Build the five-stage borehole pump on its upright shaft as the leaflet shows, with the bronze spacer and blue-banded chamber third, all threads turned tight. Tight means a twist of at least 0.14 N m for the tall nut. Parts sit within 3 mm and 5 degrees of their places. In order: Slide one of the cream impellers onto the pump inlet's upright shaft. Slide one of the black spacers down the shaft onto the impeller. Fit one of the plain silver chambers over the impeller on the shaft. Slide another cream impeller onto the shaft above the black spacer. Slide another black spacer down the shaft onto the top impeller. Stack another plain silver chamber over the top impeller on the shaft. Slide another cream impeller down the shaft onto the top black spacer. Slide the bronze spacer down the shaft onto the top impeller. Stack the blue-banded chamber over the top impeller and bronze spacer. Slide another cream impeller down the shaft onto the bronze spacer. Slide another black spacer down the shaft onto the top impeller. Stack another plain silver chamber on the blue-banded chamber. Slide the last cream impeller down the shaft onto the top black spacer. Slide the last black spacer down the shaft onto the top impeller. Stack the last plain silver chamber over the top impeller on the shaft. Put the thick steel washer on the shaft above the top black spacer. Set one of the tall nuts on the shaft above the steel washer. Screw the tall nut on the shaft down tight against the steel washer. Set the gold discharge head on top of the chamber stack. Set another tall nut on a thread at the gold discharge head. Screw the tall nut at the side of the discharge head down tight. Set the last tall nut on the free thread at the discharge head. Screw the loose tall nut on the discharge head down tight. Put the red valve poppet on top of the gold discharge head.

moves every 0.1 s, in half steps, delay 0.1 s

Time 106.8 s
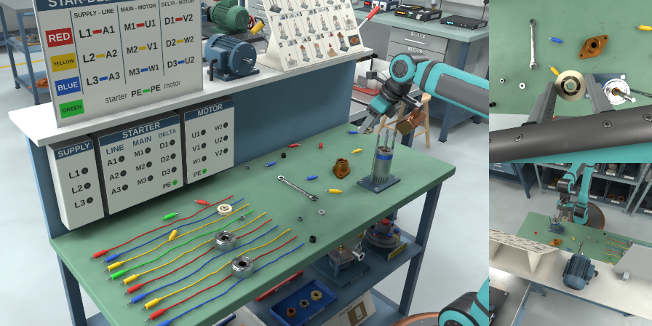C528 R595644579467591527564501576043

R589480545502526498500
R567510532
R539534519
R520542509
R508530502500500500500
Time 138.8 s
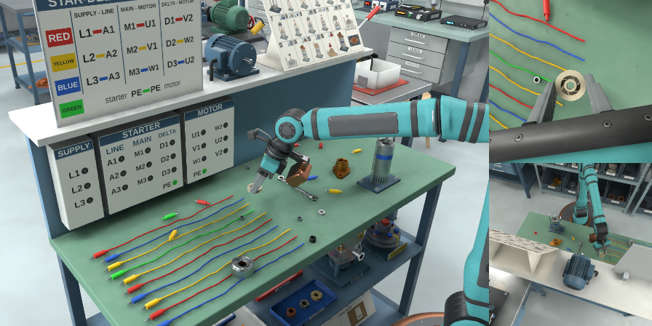C528 R511680551458590510523500597042

R619444544500518500500
R619444544500518500500
R619444542500518498500
R619444542502518498500
R619444544502518498500
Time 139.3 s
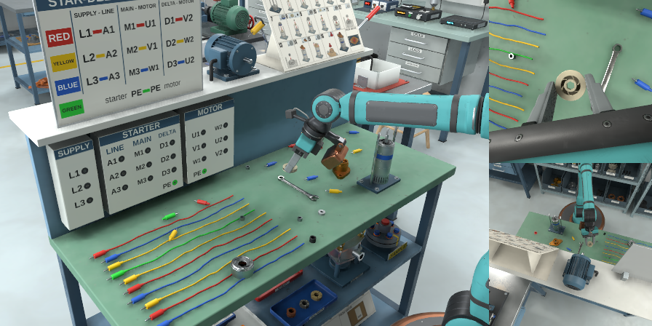C528 R538668560460591515536501593042

R619444544502518498500
R619444544500518498500
R619446542500518500500
R619446542500518500500
R619444542500520498500
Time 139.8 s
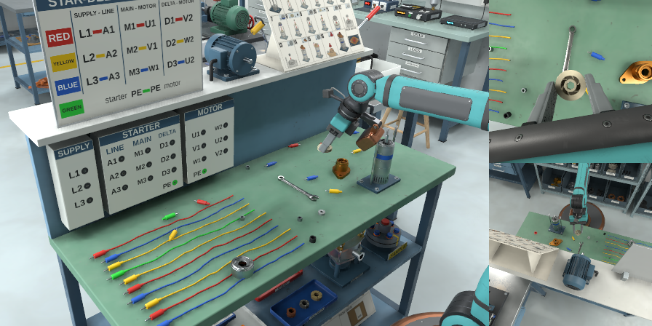C528 R564656570463590520549501587042

R617444544500520498500
R617444544502518498500
R619444544502518498500
R619446542500518498500
R619450544500518498500
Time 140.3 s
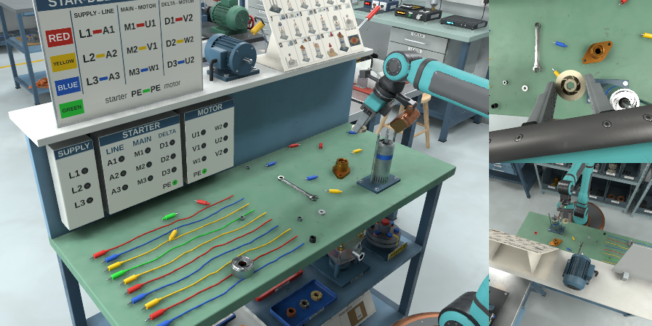C528 R591644580466591525560500580042

R617460542500516498500
R597486533
R571512524502506498500
R542536515
R522542509
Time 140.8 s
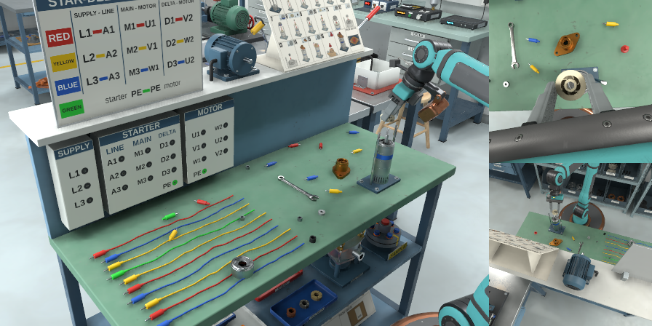C528 R613641588469591528567500574042

R510532502
R504514500500500500500
hold
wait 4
R500498496
hold
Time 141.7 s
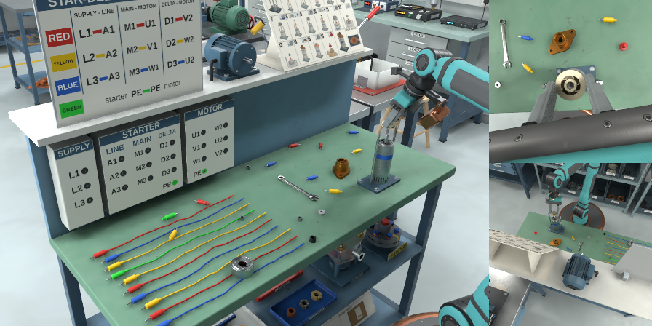C528 R614645588469591528567500574042

hold
hold
R502500498
R502504498500502500500
R502520498
R502538498
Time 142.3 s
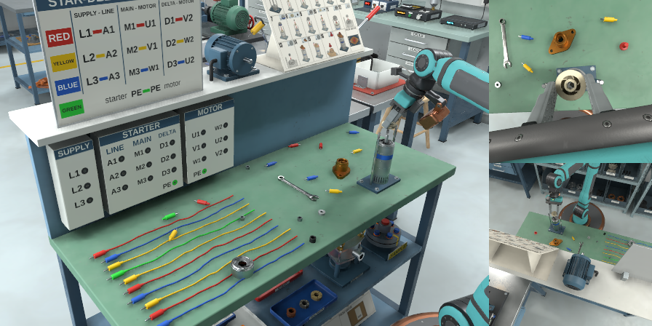C528 R614646588469591528568500574042

R502552498
R502556498
R502546498
R500534498
R500518498
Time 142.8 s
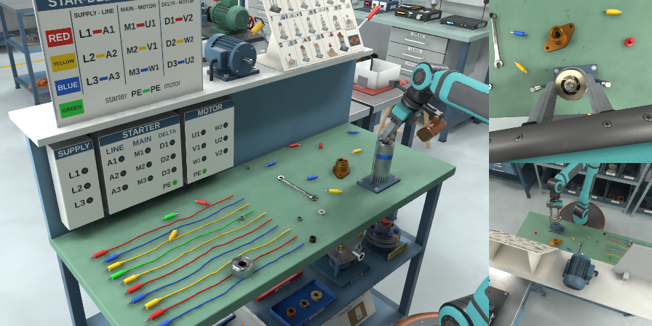C528 R614657588469591529568500573042

hold
R502500498
hold
hold
R502498498500500500510
R500498498500500500505
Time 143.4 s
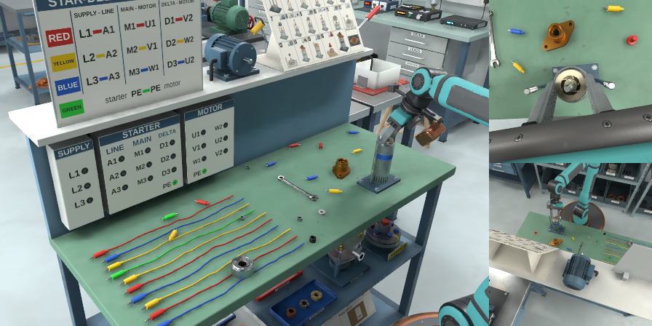C528 R614659588469591529568500573042

hold
hold
R506496494
R525490477
R545482455
R554478430500496500500
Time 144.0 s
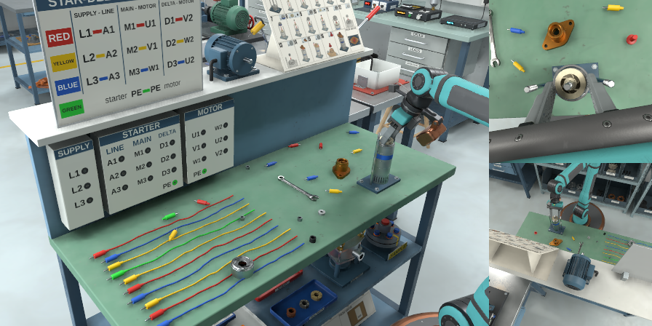C528 R616658586469591528568500573047

R541482415500492500500
R493500408500486500500
R445518408500480500497
R415530411500474500500
R405532413500472502500
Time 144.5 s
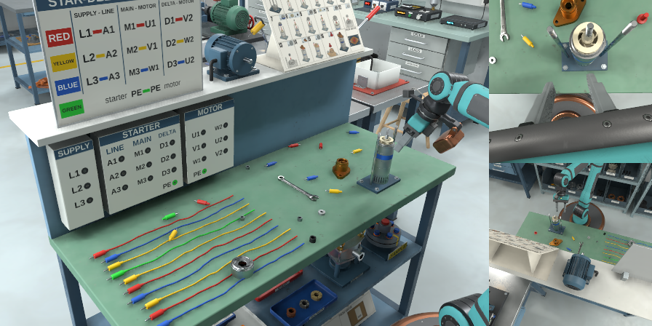C528 R618658569468591527562499578044

R403534413498472502500
R403534415498472502497
R403534415498472502500
R403534415500472502500
R401536413498472502500
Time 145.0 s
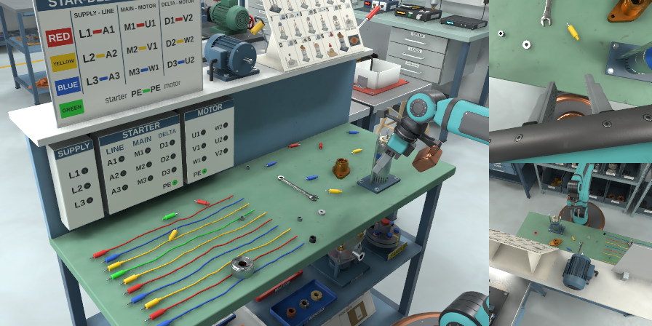C528 R596665550463591520545499589041

R399536413498472502496
R397536411498472500500
R397536409498472502500
R397536409498470502500
R399536409498470502497
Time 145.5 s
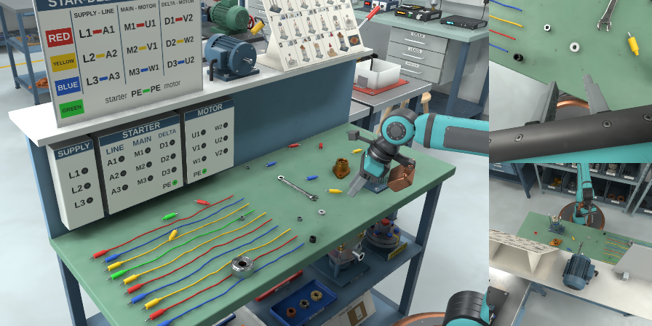C528 R574674530460591511525499597037

R399536411498472502500
R401538411500472502500
R418544427500478500500
R444552448498484500500
R471542471
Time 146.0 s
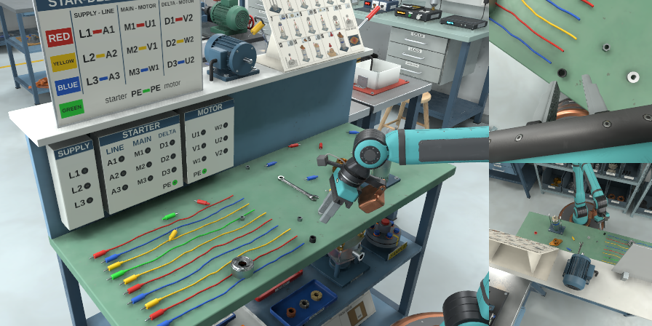C528 R552682511458591503505499600034

R488522488498496502500
R498504496
hold
hold
hold
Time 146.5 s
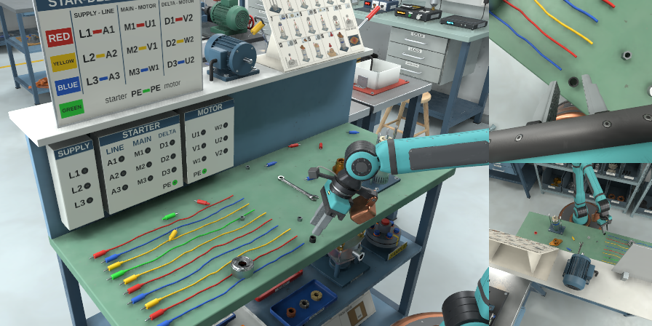C528 R548688508458591500501500600034

R500516500
R498532500500498500500
R498540502
R498534500
R500526500
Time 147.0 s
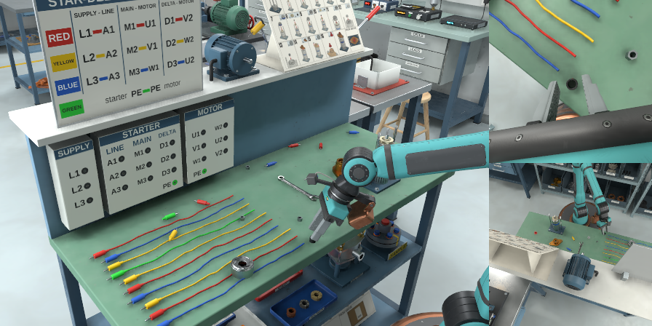C528 R547694509458591500500500600034

R502520498
R502512500
hold
hold
hold
R502498498500500500477
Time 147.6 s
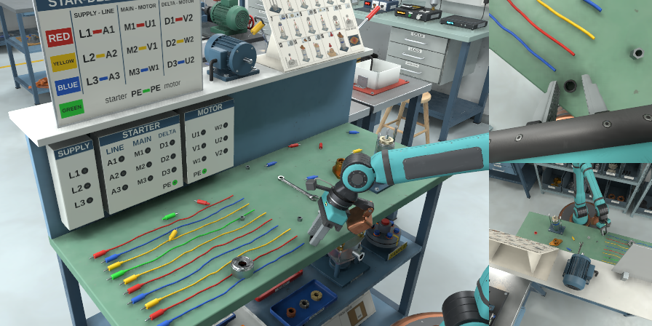C528 R547697509458591500500500600034

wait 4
R500498498500500500494
hold
hold
hold
R522472507500502502500
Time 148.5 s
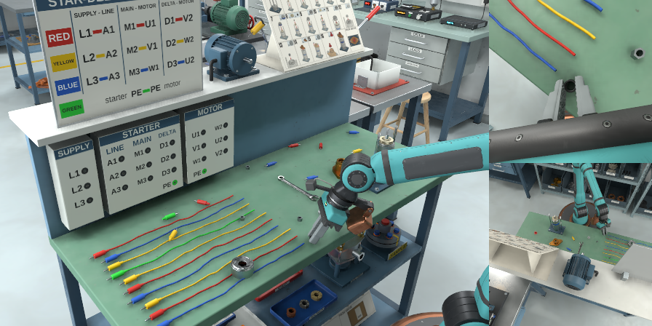C528 R547697508458591500500500600016

R542444515500506500500
R561424538502514500500
R568422560502520500500
R569428578500526500500
R571430588500530500500
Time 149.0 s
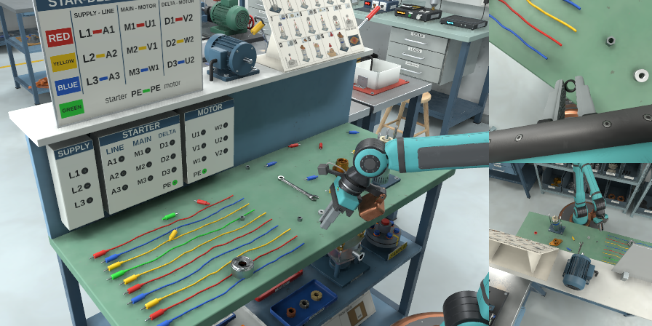C528 R556686514458591503507500600016

R571432592502532498500
R571432592502534498500
R571432592502534498500
R571434592502532500500
R571434594502532498500
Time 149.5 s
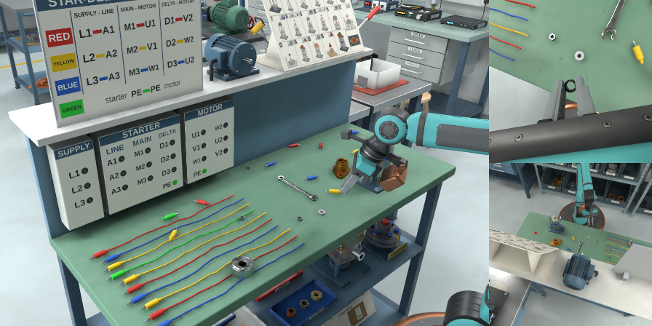C528 R572671534459591512530501595016

R569434594502532498500
R569434594500534498500
R571432594502534500500
R571432594502534500500
R571434592502532498500
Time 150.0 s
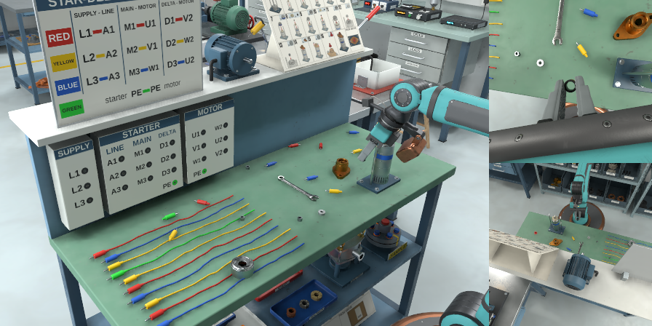C528 R590654557464590523555501584016

R571434592500532498500
R573436594500532498500
R575440595502530498500
R571454592502526498500
R560482576502518498500
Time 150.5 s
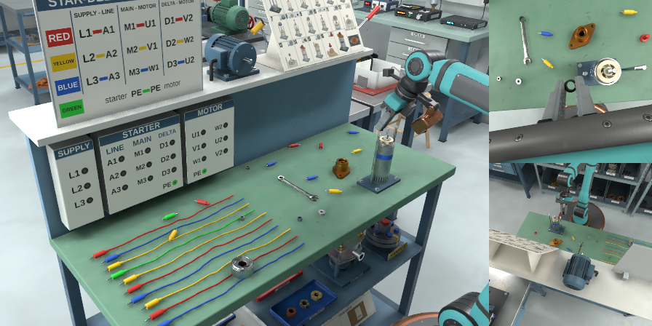C528 R604641576470591530571501570016

R544512555
R527536531
R514542514500502500500
R506530504
hold
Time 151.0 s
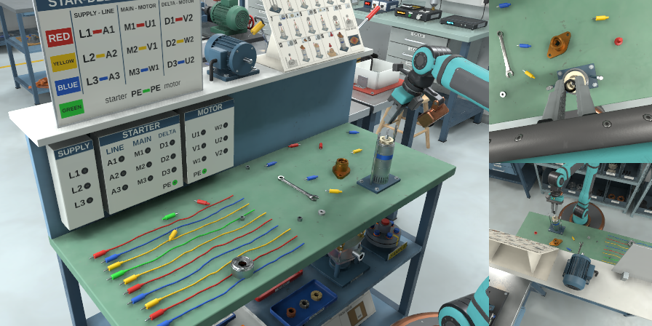C528 R613644588473591532577500564016

hold
hold
R502500500
R502502500
R502510500
R502516498
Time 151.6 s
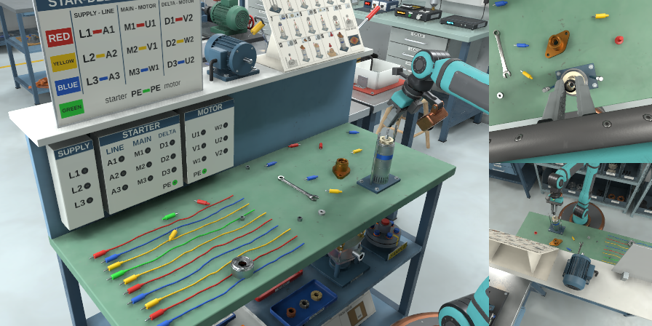C528 R614646588473591532577500564016

R502520498
R502520498
R500520498
R500520498
R500520498
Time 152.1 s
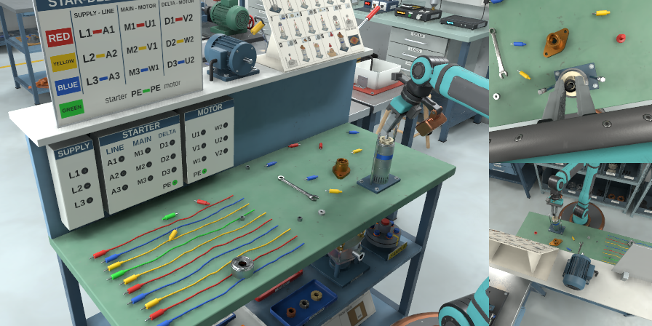C528 R614650588473591532577500564016

R502520498
R502520498
R502518498
R500514498
hold
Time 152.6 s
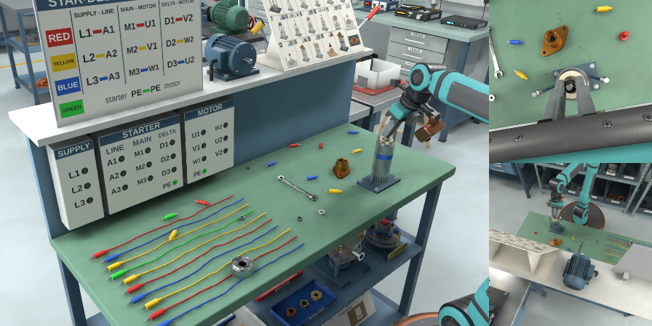C528 R614655588473591532577500564016

hold
hold
R502498498500500500510
R502498498500500500507
hold
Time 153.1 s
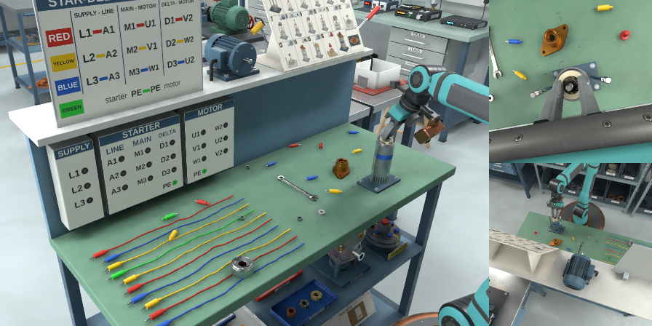C528 R614656588473591532577500564026

hold
R512494486
R531486465
R544478439
R545474419500496500500
R515484410500490500505
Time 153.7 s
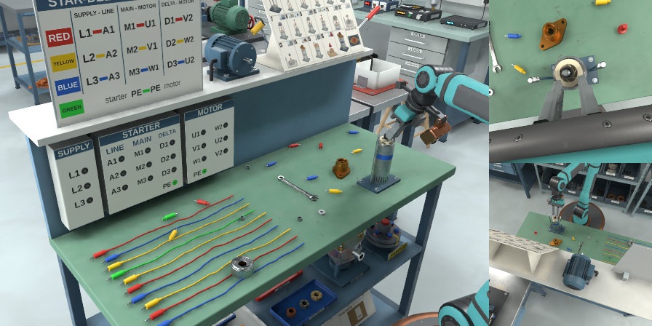C528 R618655583473591532577500564023

R469500409500480500500
R429516410500472500504
R407522413500468500500
R399526415500468500504
R397526417498468500500
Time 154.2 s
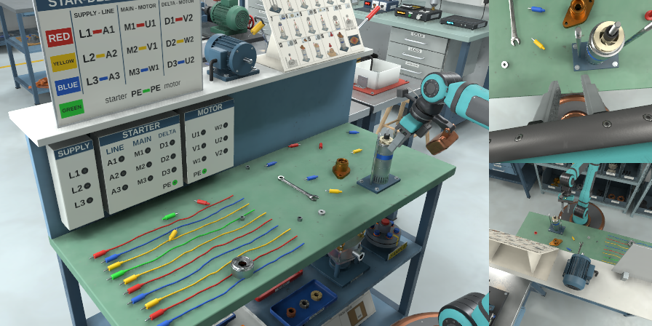C528 R608656561468591528565499576036

R397526417498468502505
R397526417498468502500
R395526414498468502504
R395524416498468502500
R395526416500468502504
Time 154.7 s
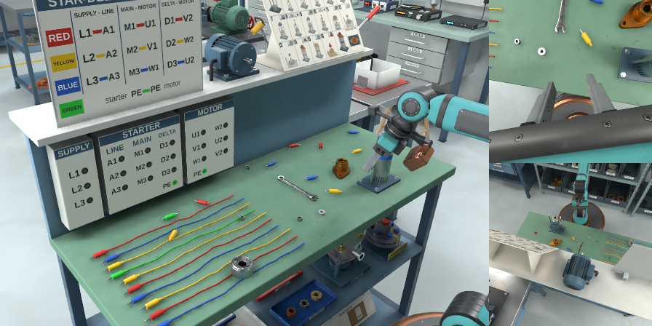C528 R587661544463591520547499588045

R397524415500466502500
R397526413498466502504
R397526413498468502500
R395526414498468500504
R395524414498468502500
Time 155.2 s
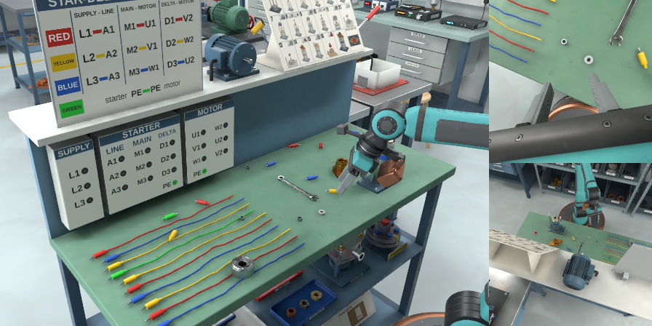C528 R564667526459591511524499597053

R397524415498468502504
R397526413498468502500
R399526413500468500504
R397526413500468500500
R399524413498466502504
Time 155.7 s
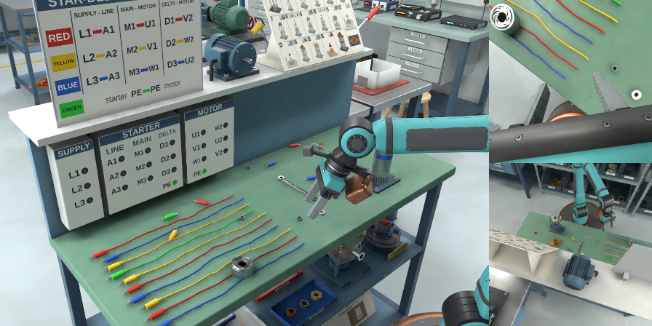C528 R541673507458591501500499600065

R399526413498468502500
R399526415498468502504
R399526417498470502500
R404526425498474502500
R416528439500480500500
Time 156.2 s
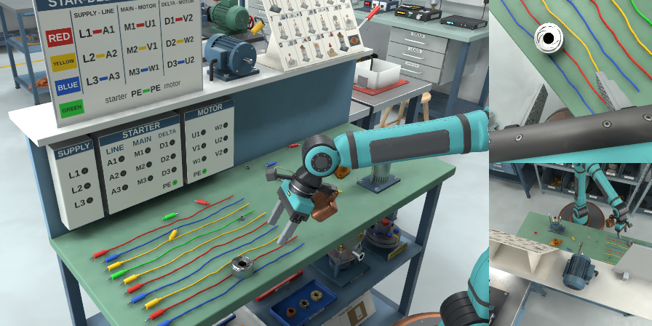C528 R516680487460591489473500596073

R427528456
R437528468498494502500
R453522478498498502500
hold
R492500496
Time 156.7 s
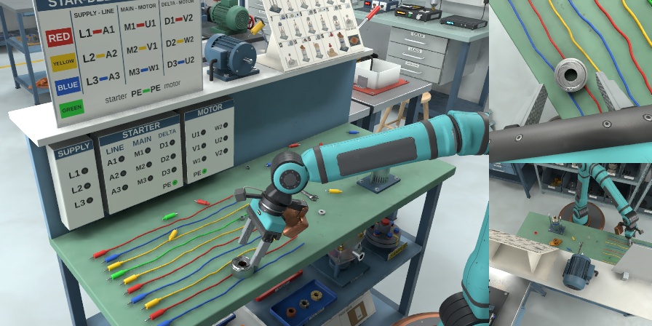C528 R501686478461591486467500594073

hold
hold
hold
R502516500
R502534502
R502540502
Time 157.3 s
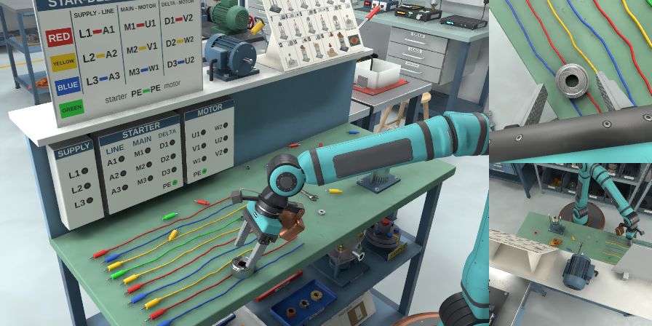C528 R500687478460591486467500594073

R502534502
R504526500
R504522500
hold
hold
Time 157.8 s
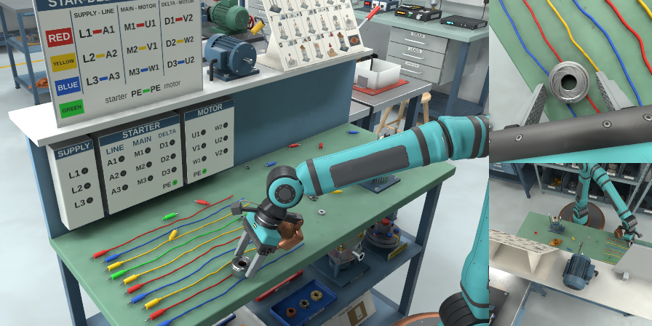C528 R500695478460591486467500594073

R502498498
R502498498500498500478
hold
hold
hold
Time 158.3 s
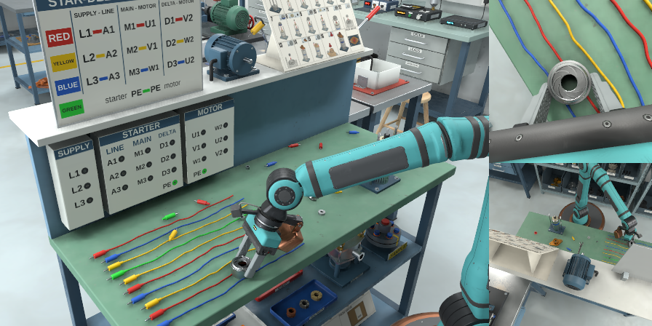C528 R500696478460591486466500594057

R502496500
R502496500500500502493
R502496500500500502504
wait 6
R504496500
hold
hold
R522470511500502500500
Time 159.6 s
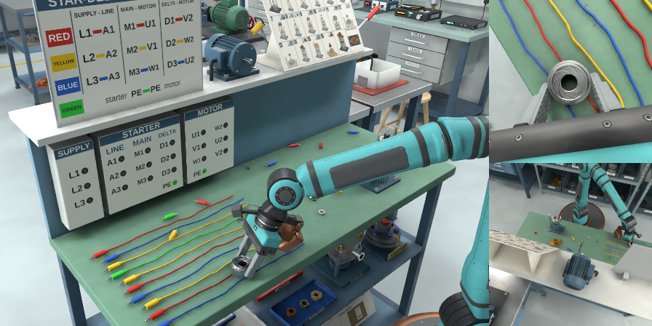C528 R500696478460590486466500594057

R543446525500506500500
R568430548500514500500
R580432565500520500500
R585440579500526500500
R589446585500528500500
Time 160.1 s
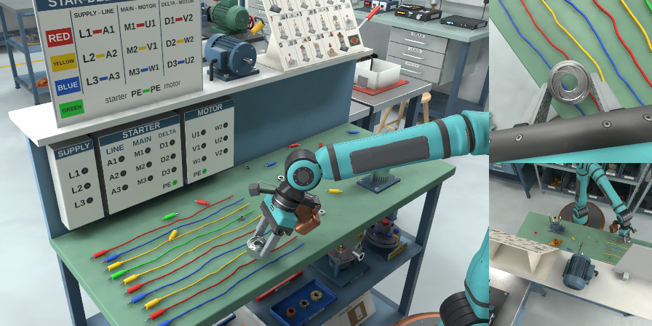C528 R512685487459590489474500597057

R591452587502530500500
R591452589502530500500
R589452589502530500500
R589452589500532498500
R589452589500532498500
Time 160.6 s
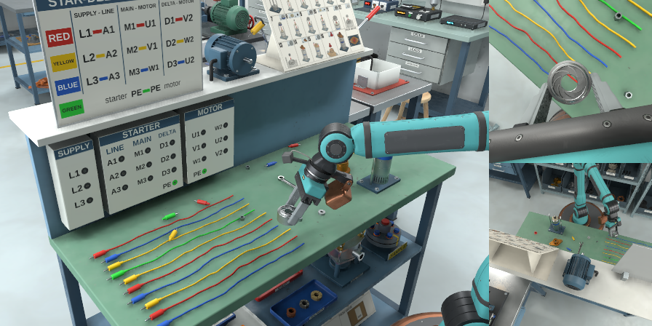C528 R532674507457590498497500600057

R591452589502532500500
R591452589502530500500
R591452587502530500500
R589452589500532498500
R589452589502532500500
